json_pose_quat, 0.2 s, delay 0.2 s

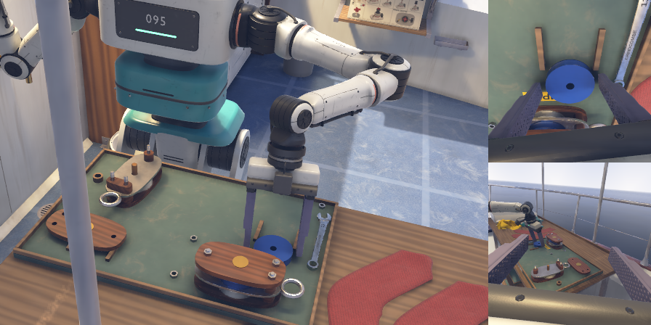R 252 -279 332, 60 80 -7, 79 -60 -7, 128. L 499 383 35, 29 5 -96, -16 99 0, 90. Base. Camera 1278 471 770, -80 -17 -58, -26 96 8
{"right": {"position": [0.252, -0.279, 0.332], "rotation": [0.327, -0.666, -0.302, -0.598], "gripper": 0.128}, "left": {"position": [0.499, 0.383, 0.035], "rotation": [0.149, -0.082, 0.985, 0.012], "gripper": 0.090}, "base": [0.000, 0.000, 0.000]}

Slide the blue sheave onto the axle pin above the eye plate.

{"left": {"position": [0.501, 0.384, 0.028], "rotation": [0.149, -0.082, 0.985, 0.013]}}
